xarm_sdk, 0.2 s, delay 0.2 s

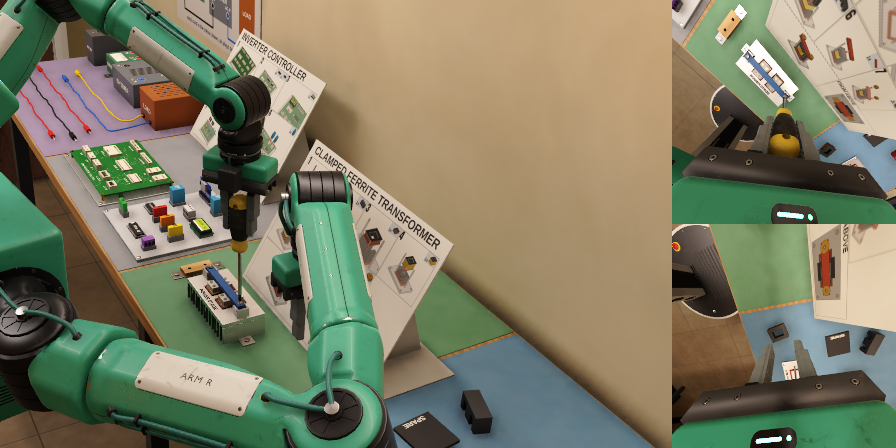R 435 -313 182, 0 1 -100, 99 -16 0, 30. L 477 -67 222, 0 0 -100, 48 -88 0, 31. Camera -213 -1099 922, 57 66 -49, 77 -63 6
right.set_servo_cartesian([434.8, -312.5, 181.8, -179.8, -0.5, 80.9])
right.set_gripper_position(230)
left.set_servo_cartesian([477.2, -66.9, 222.1, -179.9, -0.1, 28.8])
left.set_gripper_position(242)

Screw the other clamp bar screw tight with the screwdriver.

right.set_servo_cartesian([434.9, -312.6, 181.6, -179.8, -0.5, 80.9])
left.set_servo_cartesian([478.1, -66.1, 218.3, -180.1, 0.0, 1.3])
left.set_gripper_position(0)
